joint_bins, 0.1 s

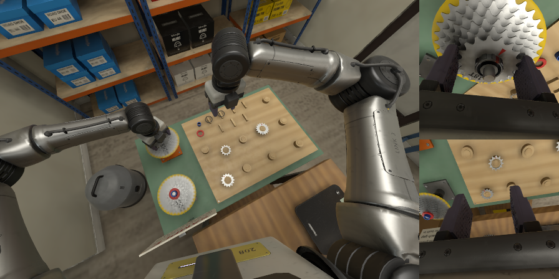R joints 90 32 -79 112 94 -100 66, 460 -99 312, 0 0 -100, 24 -97 0, 52. L joints 89 39 -107 112 82 -74 -62, 466 155 139, 0 0 -100, 70 -71 0, 74. Torso joints 393. Base. Camera 215 -11 688, 35 -7 -93, -19 -98 0

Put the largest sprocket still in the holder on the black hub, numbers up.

128 128 128 128 128 128 128 140 128 128 128 128 128 128 128 231 128 128 128 128
